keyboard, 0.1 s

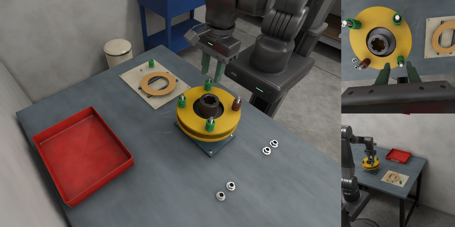R 114 395 480, 0 100 0, -65 0 76, 38. Base. Camera 581, -1 77 64, 100 1 0

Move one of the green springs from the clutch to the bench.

> f13 w1
